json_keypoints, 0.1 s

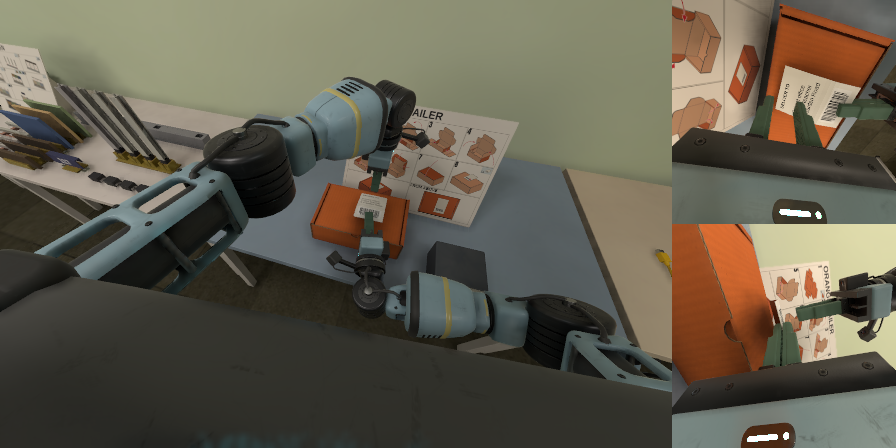R 525 -9 871, 99 11 0, 0 1 100, 0. L 622 -16 905, -2 -1 -100, -99 11 2, 28. Base. Head 10 55. Camera 167 13 1339, 57 10 -82, 18 -98 0
{"right": {"points": [406.0, -21.7, 871.4, 525.3, -8.6, 861.1, 525.3, -8.4, 881.4]}, "left": {"points": [624.7, -14.8, 1025.1, 598.6, -13.2, 905.5, 646.1, -18.2, 904.7]}, "base": [0.0, 0.0, 0.000], "head": [0.180, 0.959]}

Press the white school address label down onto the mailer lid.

{"right": {"points": [405.8, -22.5, 870.1, 525.0, -9.0, 859.5, 525.1, -8.8, 879.5]}, "left": {"points": [624.2, -15.1, 1024.3, 598.4, -13.3, 904.7, 645.9, -18.3, 903.9]}, "base": [-0.1, 0.1, 0.000]}
